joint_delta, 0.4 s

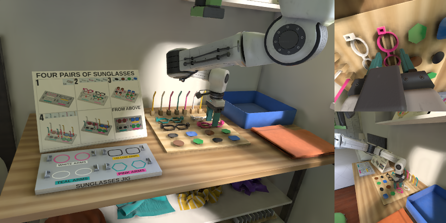R joints -37 71 101 80 -73 -76 37, 827 -70 42, 0 0 -100, -99 -11 0, 52. Torso joints 462. Base. Camera -172 419 508, 90 -23 -37, -21 -97 9

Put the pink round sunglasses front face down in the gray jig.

R502491503490507508505500 B500500500
